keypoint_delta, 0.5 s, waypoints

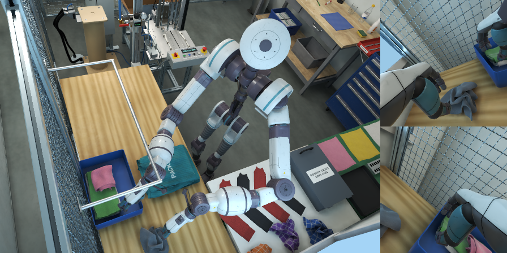R -37 1511 449, -15 98 -14, -78 -20 -60, 53, tips 21 21 154, 30 94 155, 6 95 154. L 177 1488 327, -9 99 -8, 73 12 67, 40, tips 21 -28 153, 30 -88 155, 6 -89 154. Base. Camera 1669, 16 82 55, 98 -19 0

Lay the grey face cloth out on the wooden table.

R519505464507497482532506496t500509500i500492500m500492500 L481541407508498517518504495t500501500i500500500m500500500 B500500500
